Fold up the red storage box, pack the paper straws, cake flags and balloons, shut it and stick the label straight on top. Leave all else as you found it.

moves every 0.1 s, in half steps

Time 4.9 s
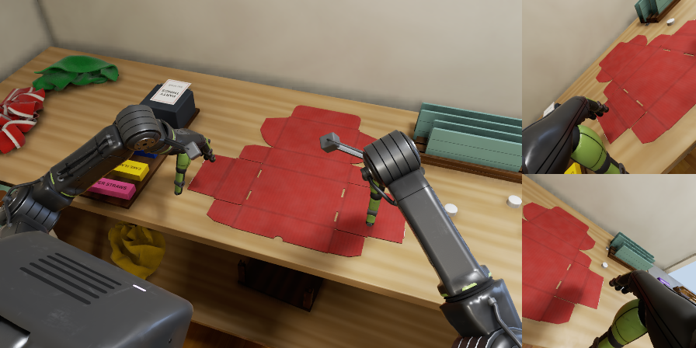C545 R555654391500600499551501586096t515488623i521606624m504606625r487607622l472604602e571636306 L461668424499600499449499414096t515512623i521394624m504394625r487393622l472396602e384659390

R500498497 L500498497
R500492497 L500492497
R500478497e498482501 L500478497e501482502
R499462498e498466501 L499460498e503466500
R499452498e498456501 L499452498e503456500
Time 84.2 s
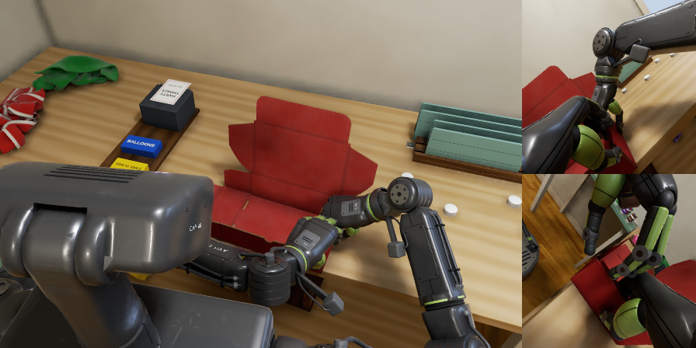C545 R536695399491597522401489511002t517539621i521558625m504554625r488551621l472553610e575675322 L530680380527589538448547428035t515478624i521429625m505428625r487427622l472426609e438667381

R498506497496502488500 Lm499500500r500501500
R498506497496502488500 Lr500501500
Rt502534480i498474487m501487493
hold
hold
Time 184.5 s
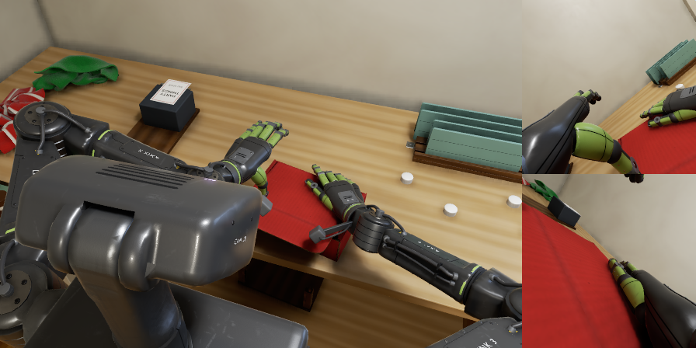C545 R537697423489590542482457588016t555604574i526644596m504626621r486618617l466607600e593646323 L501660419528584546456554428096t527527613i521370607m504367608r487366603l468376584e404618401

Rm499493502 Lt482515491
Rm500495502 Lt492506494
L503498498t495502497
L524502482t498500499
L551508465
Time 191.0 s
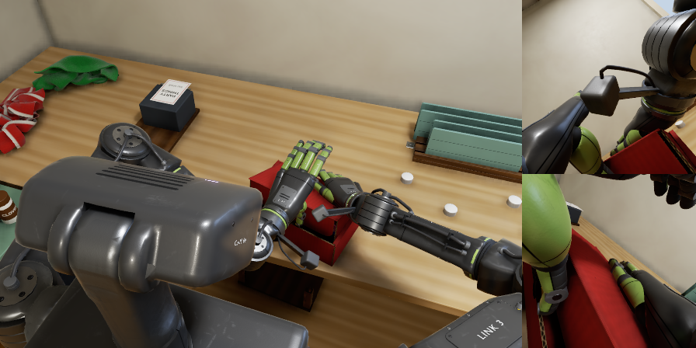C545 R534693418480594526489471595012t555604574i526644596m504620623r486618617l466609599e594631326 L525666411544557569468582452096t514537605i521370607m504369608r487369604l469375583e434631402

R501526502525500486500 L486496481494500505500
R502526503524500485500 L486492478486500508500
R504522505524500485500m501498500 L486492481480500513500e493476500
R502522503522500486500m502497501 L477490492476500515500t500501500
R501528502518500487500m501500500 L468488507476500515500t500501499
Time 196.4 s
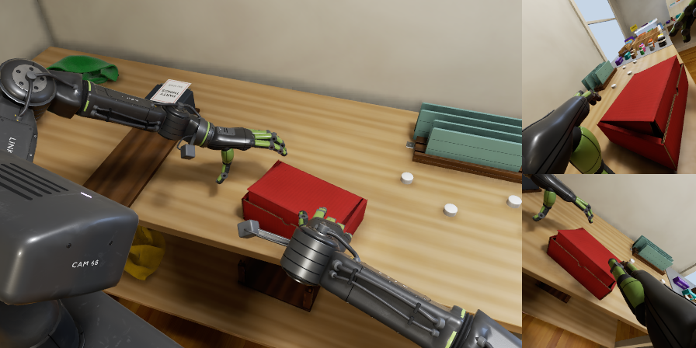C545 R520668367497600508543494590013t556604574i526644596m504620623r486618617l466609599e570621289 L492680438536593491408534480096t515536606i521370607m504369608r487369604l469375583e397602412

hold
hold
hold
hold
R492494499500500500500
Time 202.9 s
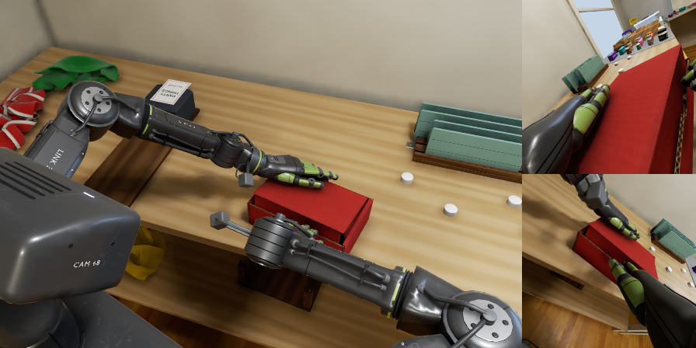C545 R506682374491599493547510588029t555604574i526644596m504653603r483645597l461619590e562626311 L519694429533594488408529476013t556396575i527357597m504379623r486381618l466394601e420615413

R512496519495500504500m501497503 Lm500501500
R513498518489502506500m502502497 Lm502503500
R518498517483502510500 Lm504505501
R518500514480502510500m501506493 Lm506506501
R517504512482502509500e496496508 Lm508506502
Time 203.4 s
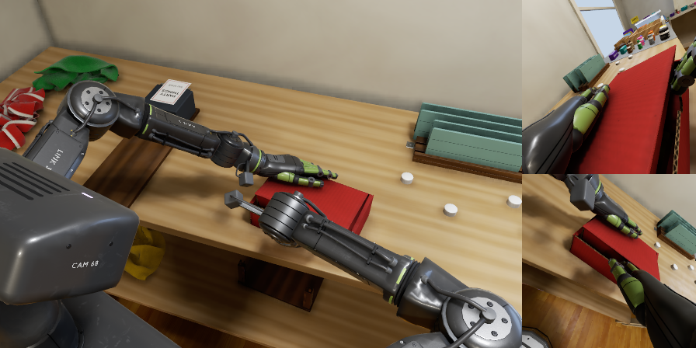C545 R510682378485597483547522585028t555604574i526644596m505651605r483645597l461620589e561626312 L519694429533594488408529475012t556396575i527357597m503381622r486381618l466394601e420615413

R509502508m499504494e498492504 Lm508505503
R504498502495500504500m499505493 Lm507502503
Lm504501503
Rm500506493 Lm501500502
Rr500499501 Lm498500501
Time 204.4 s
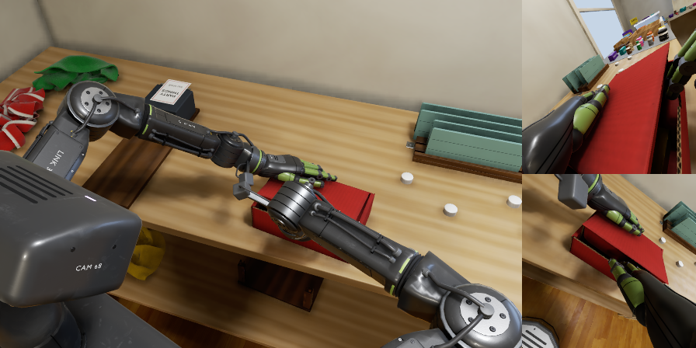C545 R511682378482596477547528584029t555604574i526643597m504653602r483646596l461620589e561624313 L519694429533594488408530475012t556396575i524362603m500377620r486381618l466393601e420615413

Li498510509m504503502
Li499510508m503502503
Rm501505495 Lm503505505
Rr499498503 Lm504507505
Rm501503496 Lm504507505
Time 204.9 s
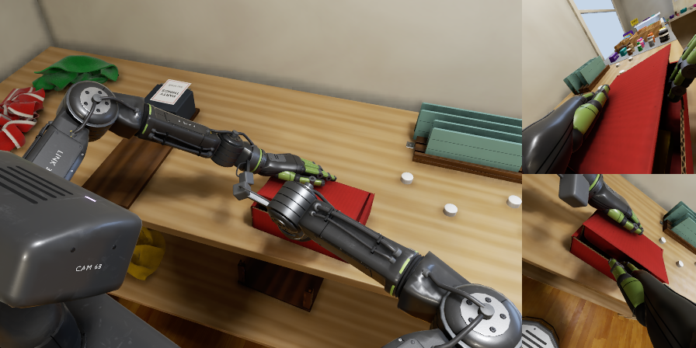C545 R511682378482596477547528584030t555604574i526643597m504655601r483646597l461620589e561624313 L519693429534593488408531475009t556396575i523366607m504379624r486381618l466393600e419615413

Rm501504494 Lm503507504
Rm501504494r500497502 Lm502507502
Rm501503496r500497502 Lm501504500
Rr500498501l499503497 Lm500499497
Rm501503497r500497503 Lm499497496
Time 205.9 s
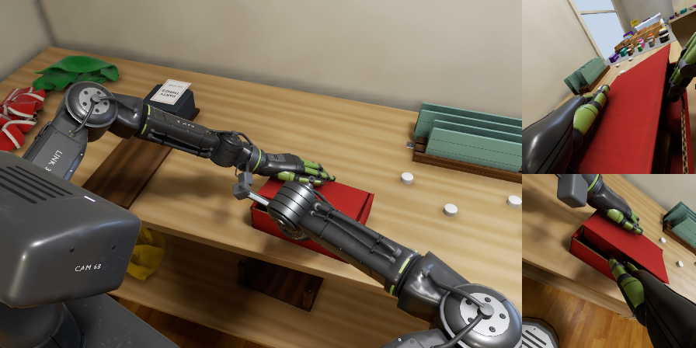C545 R511682378482596477547528584030t555604574i526643597m505654602r483644598l460623584e561624313 L519693429535593488408531475009t556396575i522366608m504378621r486381618l466392600e419615413

hold
Rm501503495r499498503
Lm500502501
Rm500503496
Rm500502497r500499502 Lm500503501
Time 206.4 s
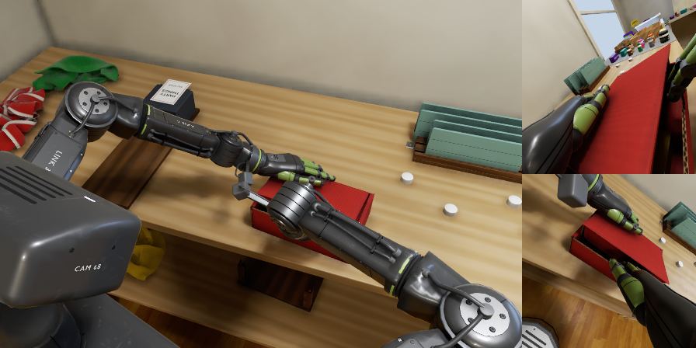C545 R511682378482596478547528584029t555604574i526643597m505653601r482644598l460623585e561624313 L519693429535593488408531475008t556396575i522367608m504380623r486381618l466392600e419615413

Rr500499501
Lm501502501
Rr500499502
R500500500m500504496r500499501 Lm501501501
R506500501498498501500 L496510495m501500501
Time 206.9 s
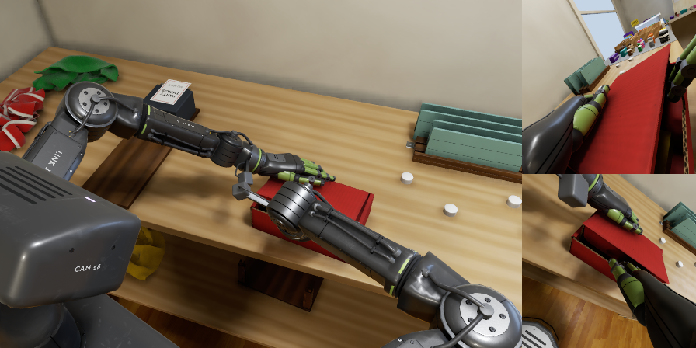C545 R511682378482596478547528584029t555604574i526643597m505653602r482645598l460623585e561624313 L519693429535593488408531475008t556396575i522367608m504380623r486381618l466392600e419615413

R511500502498494501500m500503497r499500500
R515502504497492502500r500500501 L496512495m501501500
R519502506497492502500r500501500 L496514495m500502500
R520500507497492502500 L496516495m500503499
R520500507494492502500m499504496 L496516495
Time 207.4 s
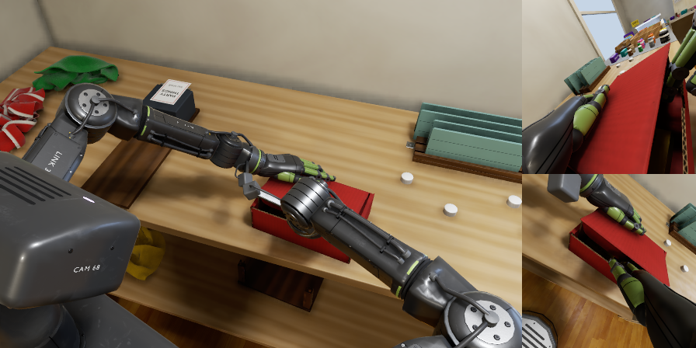C545 R515683379482595473540532586029t555604574i526643597m505653603r482644599l460623585e562625311 L519694429535593488408532475008t556396575i522366607m504380622r486381618l466392600e419616413

R522502509491494504500m499504495r500500499 L496516495
R519504508488498504500r500500499 Lm500501501
R515504506488500504500r500499500 Lm500500502
R514504505488500504500m498504495r500503496 Lm500500503
Rm498503496
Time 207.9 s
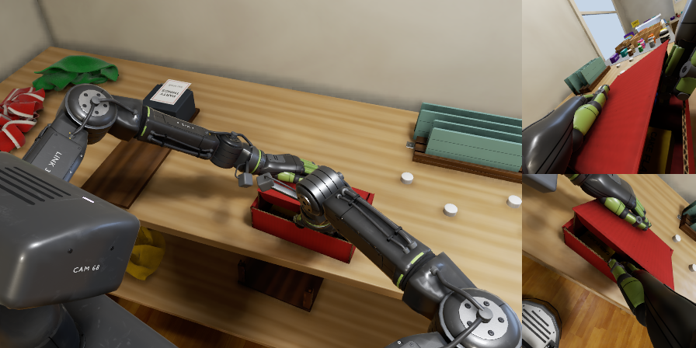C545 R519684380479590463536543583030t555604574i526643597m505655601r483641602l460623585e561626312 L519694429535593488409532475008t556396575i522366607m504379624r486381618l466392600e419617413

R505498504 Lm500501502
Rm499502498 Lm500502500
hold
hold
Rm499500499
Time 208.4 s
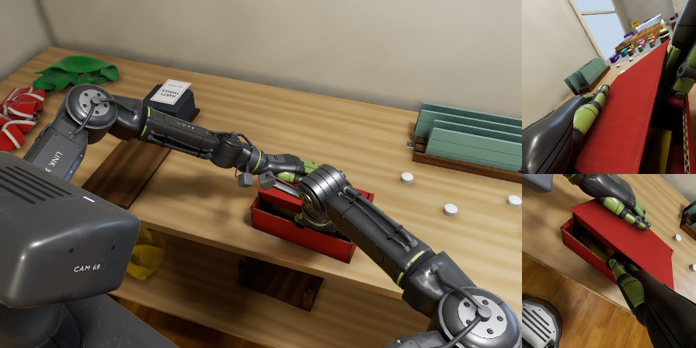C545 R519684381479590463536543583030t555604574i526643597m504655601r483642601l460623585e561626313 L519694429535593488409532475008t555396575i522366607m503380624r486381618l466392600e419617413

Rm499499500 Lm501500499
R504502502498502501500m499501498 Lm502500498
R508506504497502502500
R511510504496500501500 Lm502499498
R512512506496500501500m500503497 Lm501499500
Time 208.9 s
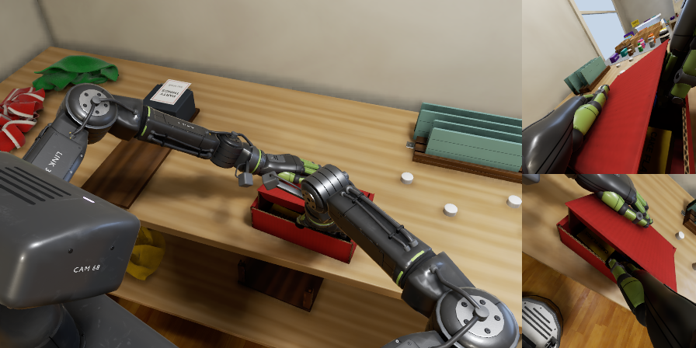C545 R520686381478589460536545581029t555604574i526643597m504654602r483642601l460623585e561627313 L519694429535593488408532475008t555396575i522366607m505380621r486381618l466392600e419617413

R510512507 Lm499499501
R508510507m500502498
R505508506502500499500m500502497
R505506506504500499500
Rm500500499 Lm500501501
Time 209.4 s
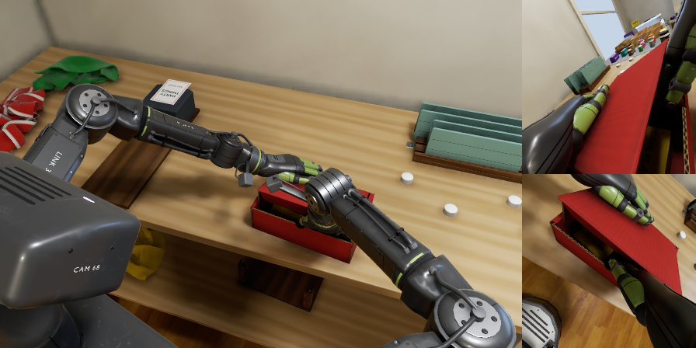C545 R522689382478590461537544582030t555604574i526643598m504655600r483642601l460623585e561629314 L519694429535593488408532475009t555396575i522366607m504379622r486381618l466392600e419617413

Ri501501499
Rm501501499
R500498503m501501498 Lm500502500
Ri500501499 Lm500503500
R502500503502500499500m500500499 Lm500504500
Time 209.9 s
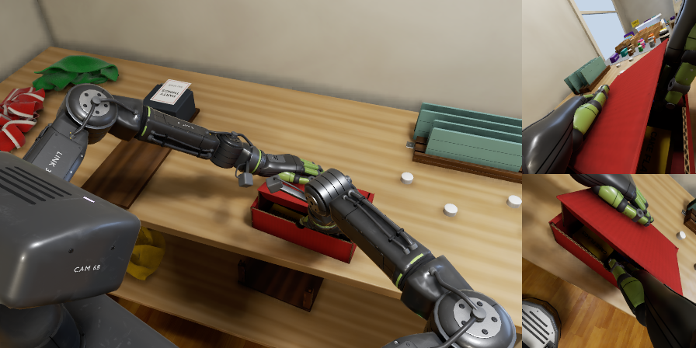C545 R522689383478590462537544582029t555604574i527644596m504653602r483642601l460623585e561629314 L519694429535593488408532475008t555396575i522366607m504381623r486381618l466392600e419617413

R505502506503498498500m500500499
R504504509506498498500m499500500
R501504512509498498500m500500501
R500504513509496498500m500501499 Lm500497501
R501504514509496498500 Lm501497501
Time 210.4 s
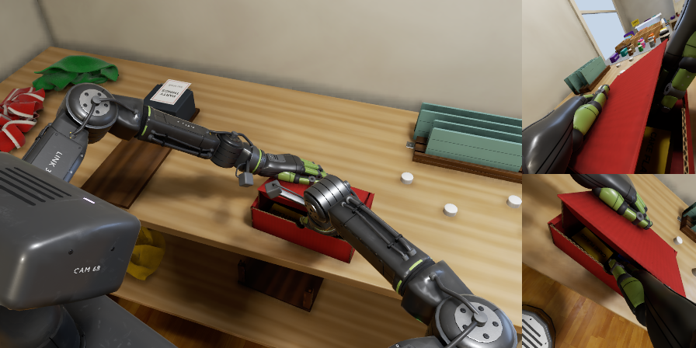C545 R523691385481593468536537586029t555604574i527644596m504652604r483642601l460623585e561630313 L519693429535593488408531475008t556396575i521366607m503380623r486381618l466392600e419616413

R499504516508496501500 Lm502497501
R498504514508496501500 Lm502498500
R498502514510494500500m501502498 Lt499500500i502508506m503500500
R498502514509494498500 Lm502503500
R498500514507496500500m501502498
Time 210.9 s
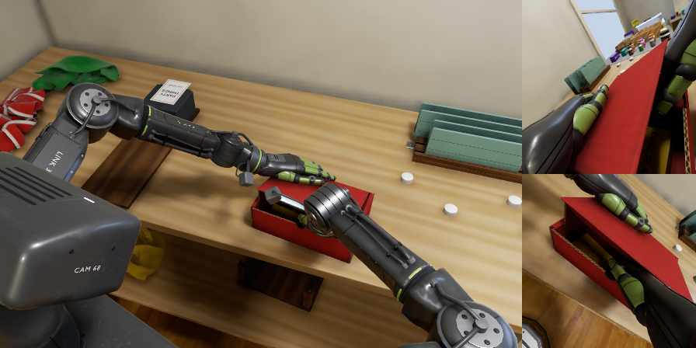C545 R523694388482595475533530590030t555604574i527644596m504653602r483642601l460623585e562633311 L519694429535593488408531475008t553395574i522366607m506379623r486381618l466392600e419616413

R498500511506496501500 L495516494
R499498508
hold
R498494504500500500500
Lm497500500
Lm495500500
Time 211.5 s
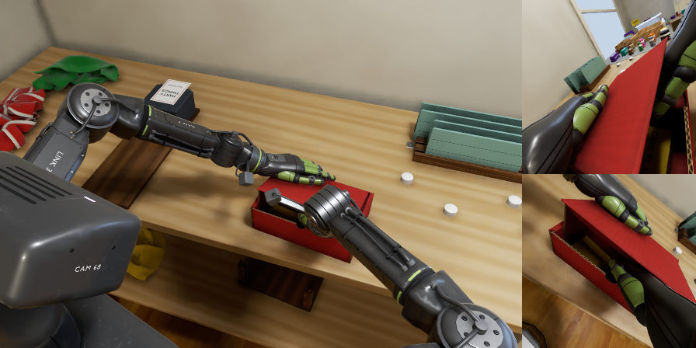C545 R522694389482596478533528590030t555604574i527644596m505654601r483642601l460623585e562634311 L519694429535593488408531475007t554396574i522366607m505380623r486381618l466392600e419616413

R498494501m500499500 Lm496500500
R500490497497498500500e500486503 Lm501500500
R500486493493498500500
R502484489492502499500
R505484486492504499500m500502499
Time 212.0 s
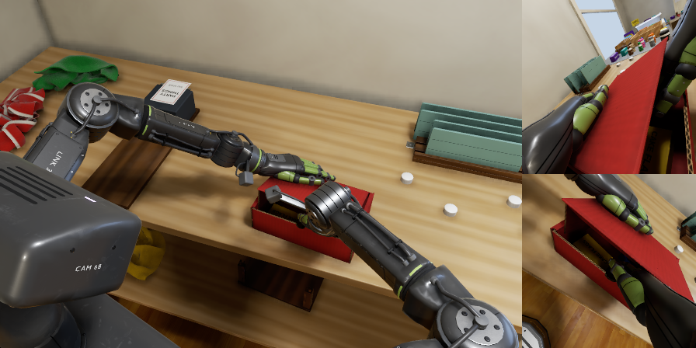C545 R522693388481595474532531590029t555604574i527644596m505652602r483642601l460623585e562631312 L519694429535593488408531475008t554396574i522366607m504380623r486381618l466392600e419616413

R508486487492506496500
R511490492494506495500m499500500
R508492497496504495500m499500499
R504494499m499501499
Rm499501499
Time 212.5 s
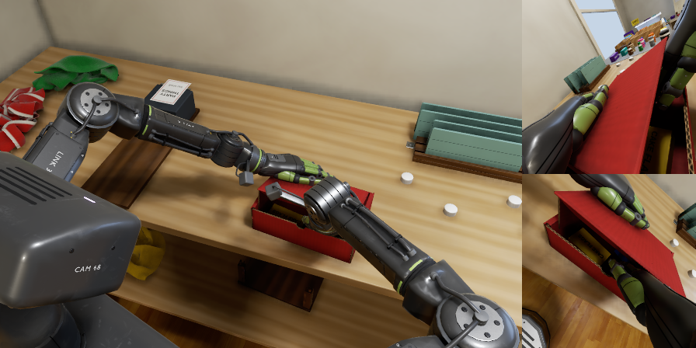C545 R524691385483594469537535586030t555604574i527644596m504654602r483642601l460623585e561630312 L519694429534593488408531475008t554396574i522366607m504380623r486381618l466392600e420616413

Rr500499500
Rm500500499r500503496
Rm500493507
Rm500487512
Rm500483514
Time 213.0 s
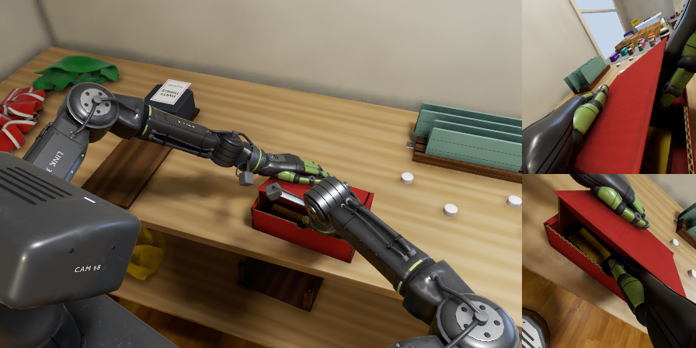C545 R524691385483594469537535586026t555604574i527644596m504646609r483642602l460623585e561630312 L519694429534593488408531475007t554396574i522366607m504380623r486381618l466392600e420616413

Rm500484511
Rm500497501
Rm500506495
Rm500509494
Rm500506496
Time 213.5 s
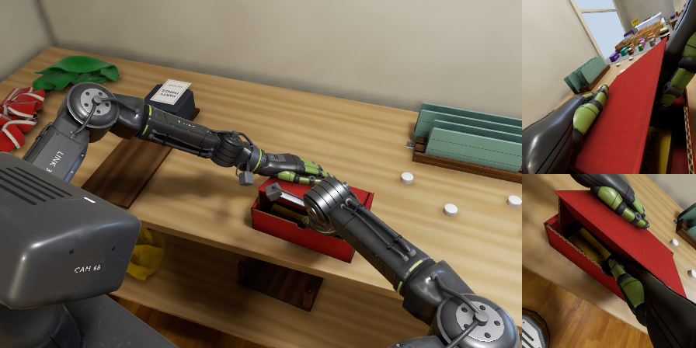C545 R524691385483594469537535586023t555604574i527644597m504640614r483642601l460623585e561630312 L519694429534593488408531475007t554396574i522366607m504380623r486381618l466392600e420616413

hold
hold
R504498505503502500500
R504502509506502498500
R504504512508500497500
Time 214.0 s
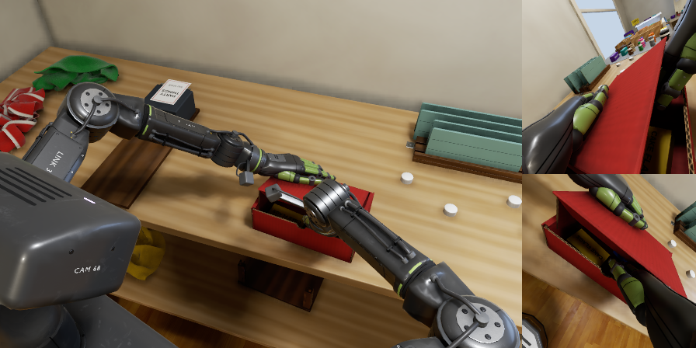C545 R525692386484595472538532587024t555604574i527644597m504642612r483642601l460623585e561630312 L519694429534593488408530474007t554396574i522366607m504380623r486381618l466392600e420616413

R501504514506498498500
R500502517507498500500
R497502520507498500500
R496502518504498499500
R495502516504496499500
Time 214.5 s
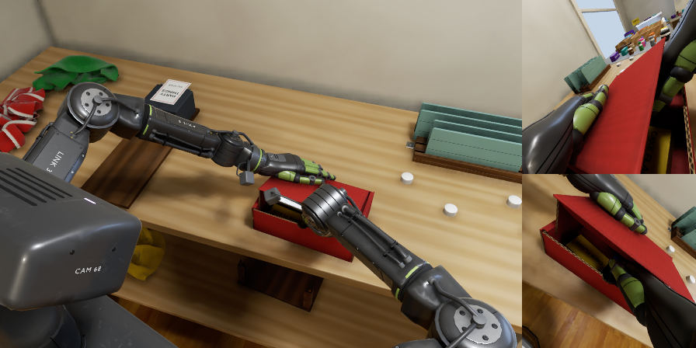C545 R524694390486597478537525589024t555604574i527644596m504642612r483642601l460623585e561632312 L519694429534593488408530474007t554396574i521366607m504380623r486381618l466392600e420615413

R496500515504496499500
R498498511502498499500
hold
hold
R499498498500500500500 L499498498500500500500
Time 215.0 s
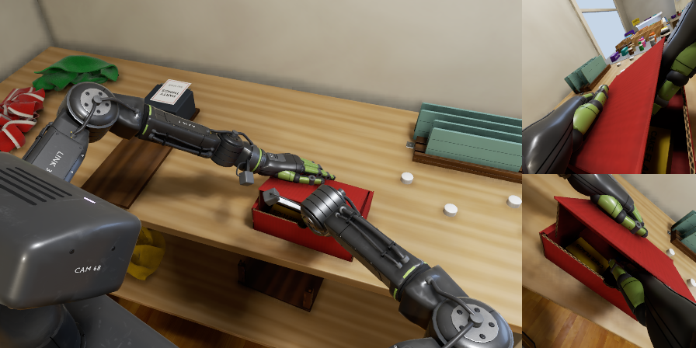C545 R524695391486597481537523590024t555604574i527644596m504642612r483642601l460623585e561633313 L519693430534593488408530474007t554396574i521367607m504380623r486381618l466392600e420615413

hold
L499502498
Li501506505
hold
Li501506505
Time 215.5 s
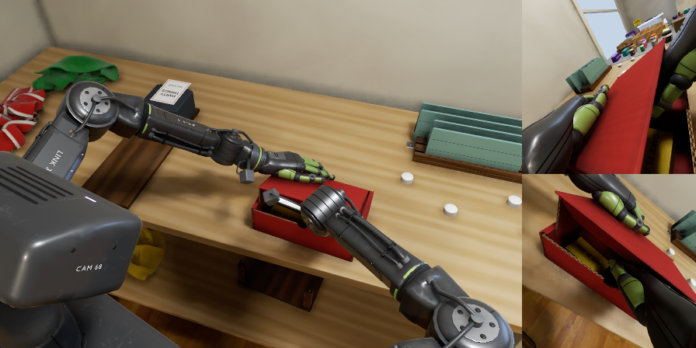C545 R524695391486597480537524590024t555604574i527643597m504642612r483642601l460623585e561633313 L520692430535593488409531473006t555396574i522370611m504380623r486381618l466392600e419615413

R498496504
R496496508502498499500
R496496508 Li501506504
hold
hold
hold
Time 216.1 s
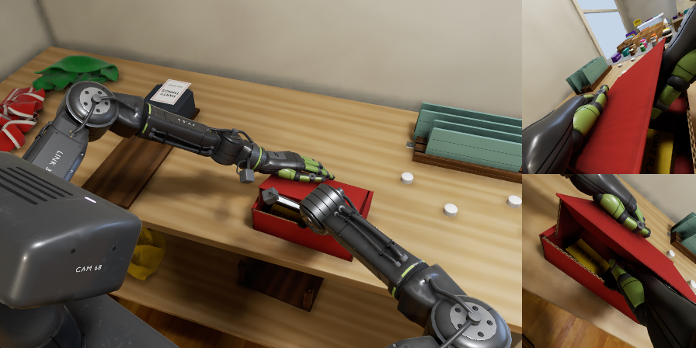C545 R524695392486597481536523590024t555604574i527644597m504642612r483642601l460623585e561633313 L520692430535593488409531473005t554396574i521371611m504380623r486381618l466392600e419615413

R498494497
R500490493500496500500
R500486490502496499500
R500486487502496499500
R502488489502496499500
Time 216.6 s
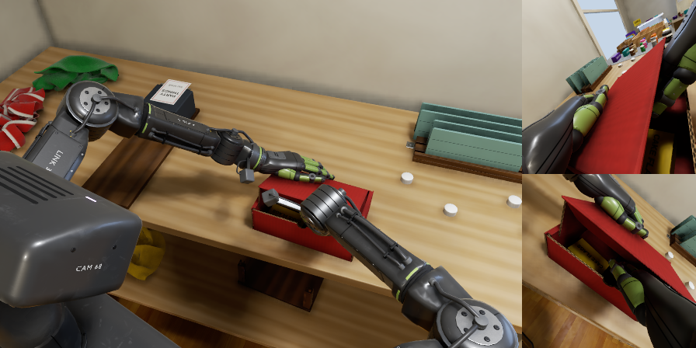C545 R524693390487597481534522592024t555604574i527643597m504642612r483642601l460623585e562632312 L520692430535593488409531473005t554396574i521371611m504380623r486381618l466392600e419615413

R501490492
hold
hold
Rm499501499
R499498498 L499498498500500500500
Rm499502498
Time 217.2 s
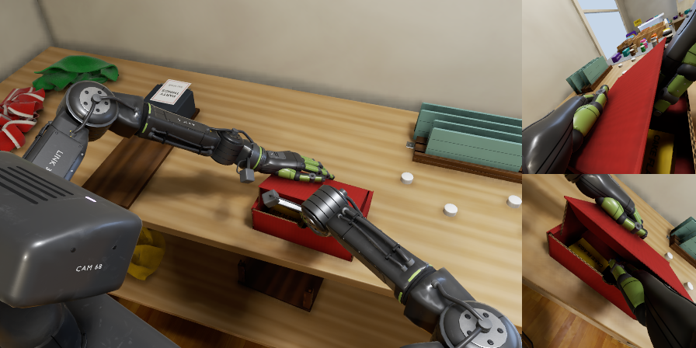C545 R524692390488597481533522592024t555604574i527644597m504642612r483642601l460623585e562631311 L520692430535593488409531473005t554396574i522372612m504380623r486381618l466392600e419615413

hold
Rm500502498 Li501505504
Rm501501499 Li501506504
Li500507505
Rm501500500
Rm500499501 Li500507505
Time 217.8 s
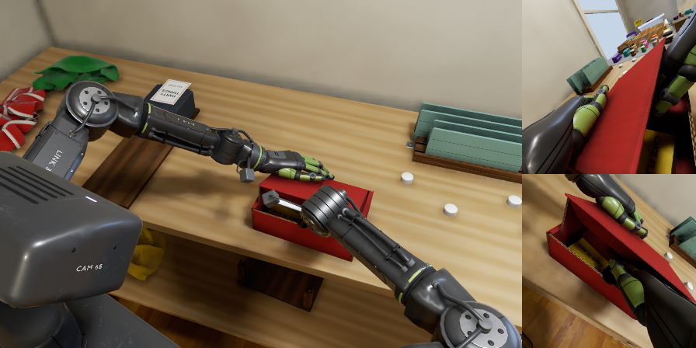C545 R524692390488598482533522592024t555604574i527644596m505643611r483642601l460623585e562631310 L520692430536593488409532473004t554396574i521373613m504380623r486381618l466392600e419615413

hold
Rm499499501 Li501507505
hold
Rm499500500 L499498498500500500500i501508505
hold
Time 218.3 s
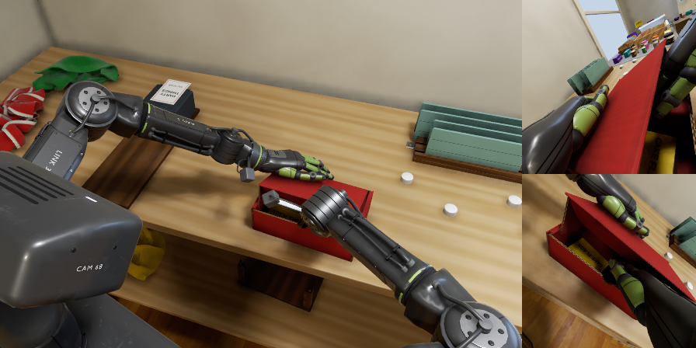C545 R524692390488598482533521592023t555604574i527643597m504642612r483642601l460623585e562631310 L520691430537592488409532473003t554396574i521377615m504380623r486381618l466392600e419615413

Rm500501499
hold
hold
Rm501501499
hold
Rm501501499
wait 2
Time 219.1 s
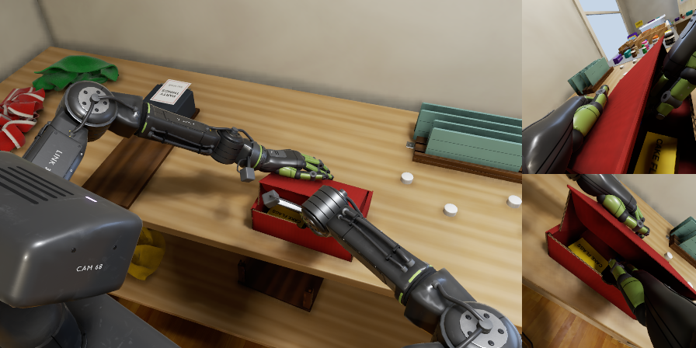C545 R524692390488598482533522592024t555604574i527644597m505643612r483642601l460623585e562631310 L520691430537592488409532472002t554396574i521377616m504380623r486381618l466392600e419615413

Rm501511489
Rm501515484
Rm500515483
Rm500511485 Li500506503
Rm499506493 Li500507504
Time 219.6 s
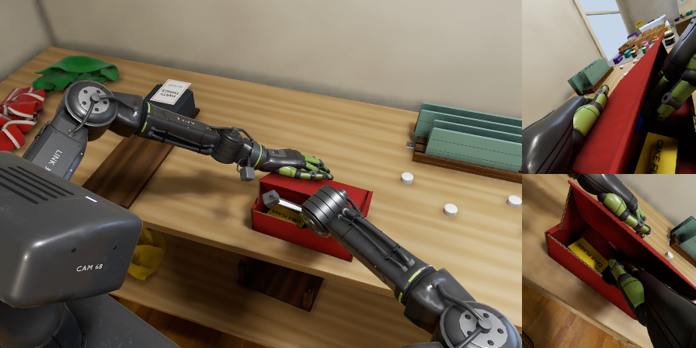C545 R524693390487597481533522592033t555604574i527644596m505660592r483642601l460623585e562632310 L520691430537592488409532472001t554396574i521379617m504380623r486381618l466392600e419615413

Rm499499502 Li500508504
Rm499494510
Rm499490513 Li500510505
Rm500487515
Rm500487512
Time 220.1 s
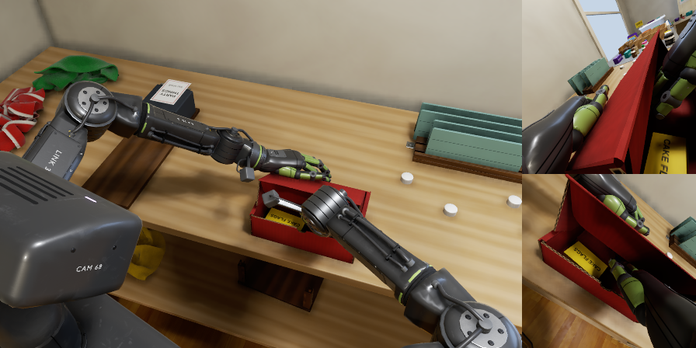C545 R524692390488598482533522592026t555604574i527644597m504648609r483642601l460623585e562631310 L520691430537592488409532473000t554396574i520387621m504380623r486381618l466392600e419615413

Rm501494505 Li501505502
Rm501504495
Rm501509491 Li501504502
R501498502502500499500m500509490
R504500505503500498500m500510488
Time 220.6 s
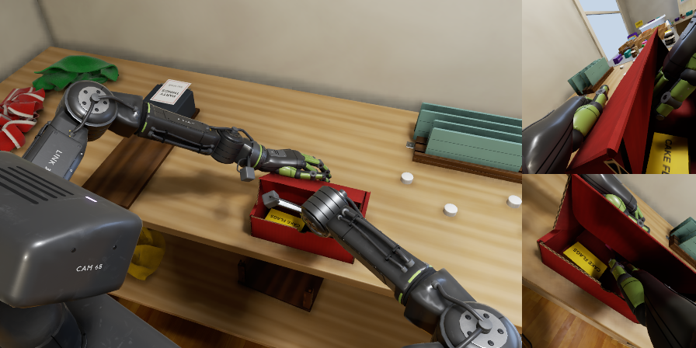C545 R524693390488598482533521592029t555604574i527644596m505652603r483642601l460623585e562632310 L520691430537592488409532472000t554396574i520389622m504380623r486381618l466392600e419615413

R506504508506500498500m499509489 Li500505502
R507506510506500498500m499505494 Li500506502
R506506508502500499500m499500501 Li500507503
R502502506m499494508 Li501507503
R500500503498500501500m500491512 Li501506502
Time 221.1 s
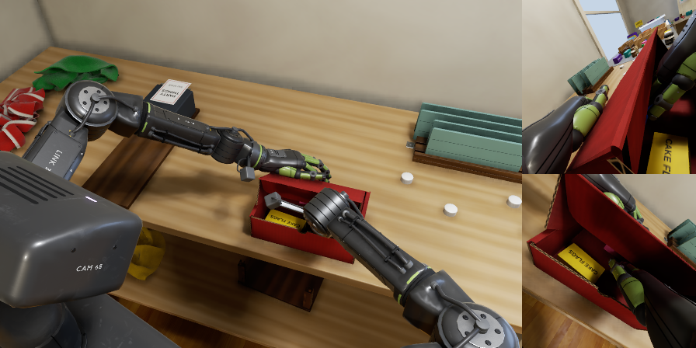C545 R526694392489598485533518593030t555604574i527644596m504655600r483642601l460623585e562633311 L520691430536592488409532473000t554396574i520391623m504380623r486381618l466392600e419615413

Rm501487514 Li501510504
Rm502489511
Rm502496504
Rm502500498
Rm502504494 Li500505502
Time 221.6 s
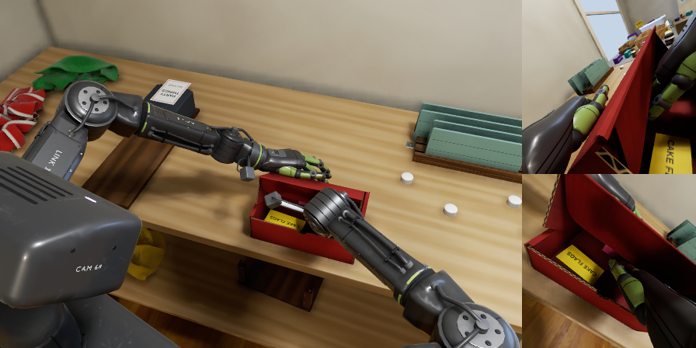C545 R526694392489598485533518593029t555604574i527644596m505652603r483642601l460623585e562633311 L520691430537592488409532472000t554396574i520394624m504380623r486381618l466392600e419615413

R496502498m501504493
R493500500m500504494
R487498502m499503497 Li501506502
R484496505m498496506
R482496506m497495508
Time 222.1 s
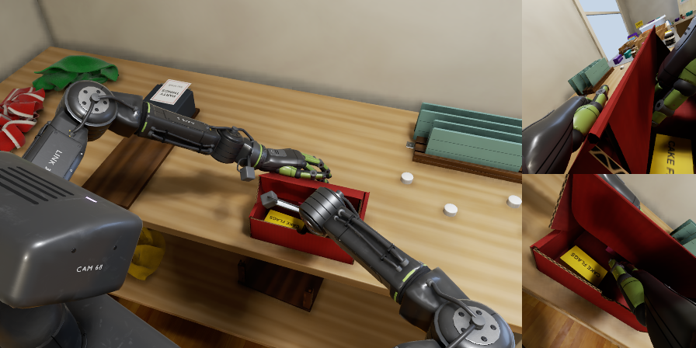C545 R524694393489598484533518592030t555604574i527644596m504655600r482643600l460623585e561633312 L520690431537592488410532472000t554396574i520395624m504380623r486381618l466392600e419615413

R484496505m497494508
R487498502m500494508
R490500503m504493508
R493500500m508494506
Rm512500499
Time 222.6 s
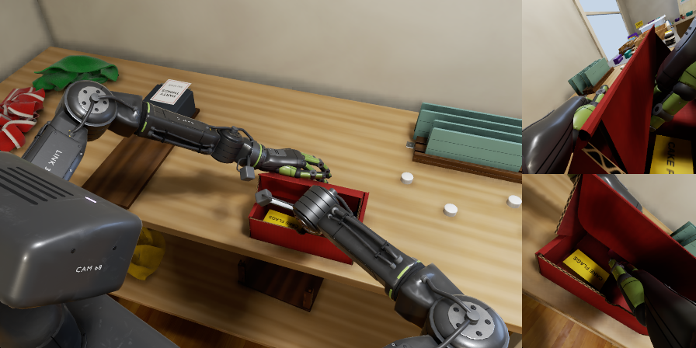C545 R522694394489598486534517592028t555604574i527644596m504651604r483642601l460623585e560633314 L520690431537592488410532472000t554396574i521395625m504380623r486381618l466392600e419615413

Rm514504494
Rm510505492
Rm501505492
Rm490505493
Rm484500500
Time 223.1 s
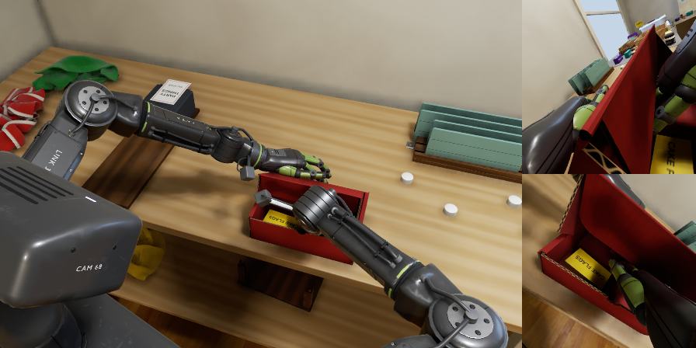C545 R521694394489598484533519592031t555604574i527644596m509658596r483643600l460623585e560633314 L520690431537592488410532472000t554396574i520395625m504380623r486381618l466392600e419615413

R500498500m484495506
R500500500m485490511
R500502500m493491511
R499504498m502492510
Rm512491510
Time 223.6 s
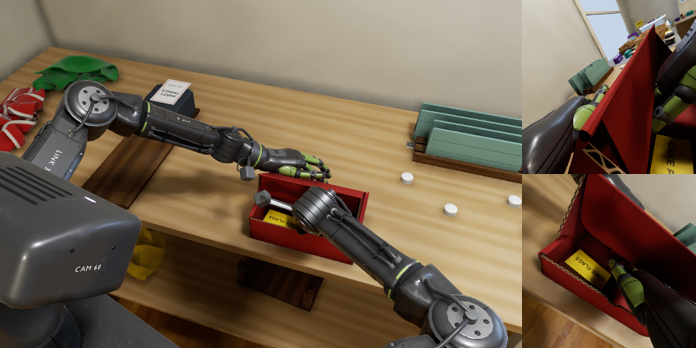C545 R521694394489598486533517593029t555604574i527644596m496653603r483643601l460623585e560634314 L520690431537592488409532472000t554396574i520395625m504380623r486381618l466392600e419615413

Rm516495505
Rm516499500
Rm516500498
Rm512499498
Rm503499500
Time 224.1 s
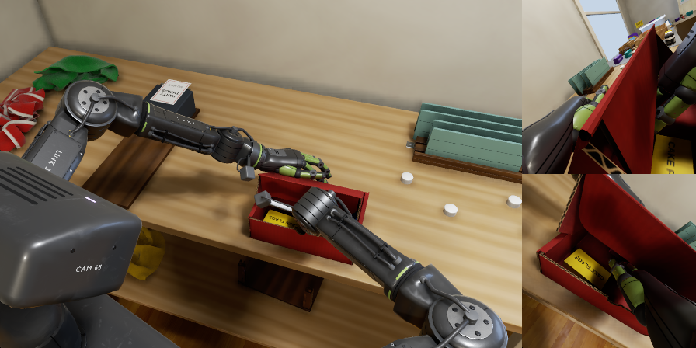C545 R521695394489598485534517593029t555604574i528644596m516653600r483643600l460623585e560634314 L520691431537592488409532472000t554396574i520396625m504380623r486381618l466392600e419615413

Rm491499502
Rm484498504
R497500500m484496506
R494500499m484494507
R491502502m486493507
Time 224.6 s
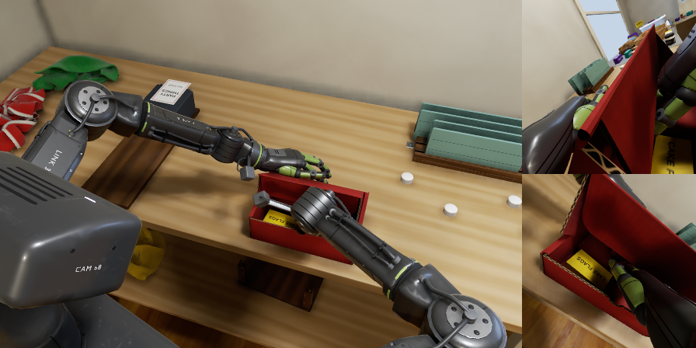C545 R520695394489598486533517593030t555604574i527644596m499654601r483643600l460623585e560634314 L520690431537592488409532472000t554396574i521396625m504380623r486381618l466392600e419615413

R490502503m491491509
R491504502m500491509
R494504499m511495506
Rm516498502
R499498498500500500500m516498501 L499498498500500500500
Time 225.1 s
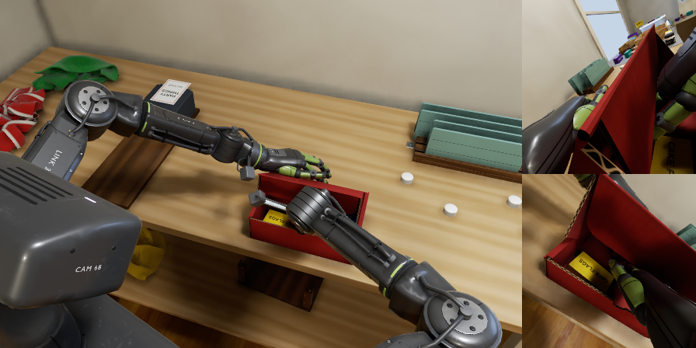C545 R519695395490599486534516593030t555604574i527644596m505654601r483643600l460623585e559634316 L520690431537592488409532472000t554396574i520396625m504380623r486381618l466392600e419615413

Rm516497501
Rm511497501 Li500504501
Rm502499501 Li500506502
Ri499500500m490500502 Li500507502
R500498500m484498504 Li500508502
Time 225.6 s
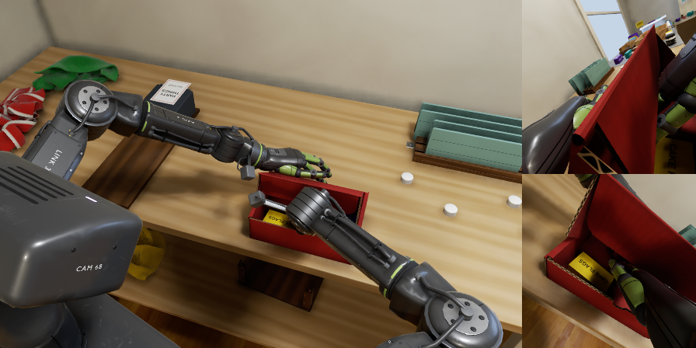C545 R519695395490599487533516593029t555604574i527644596m510653602r483643600l460623585e559634315 L521690431537592488410532472000t554396574i520399626m504380623r486381618l466392600e419614413

R497500500496500501500m484497505 Li500508502
R494504499494500502500m484497503 Li500509502
R494506499493500500500m488497502
R494506499m494499499 Li501509502
Rm503506492
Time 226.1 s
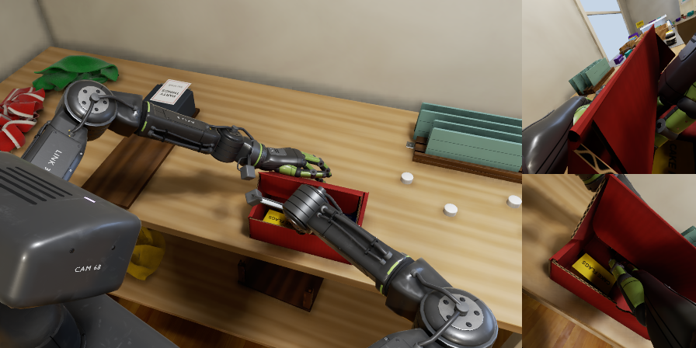C545 R517695396490598486532517593029t555604574i526644596m496653602r483643600l460623585e558634317 L521690431537592488410532472000t554396574i520402626m504380623r486381618l466392600e419614413

Rm512506492
Rm516506492
Rm516505491
Rm516504491
R500498500500500500500m511504491 L499498498500500500500
